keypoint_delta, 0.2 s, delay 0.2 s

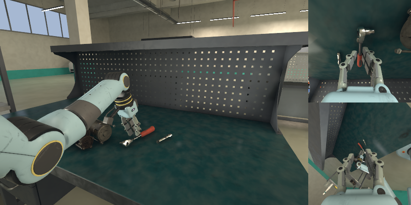R 290 -172 447, -23 86 45, 20 49 -85, 34. L -79 293 592, 20 94 26, -80 0 60, 17. Head 26 16. Camera 338, 0 27 96, 100 0 0

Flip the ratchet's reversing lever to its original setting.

R500500500 L508493514462514448463513448
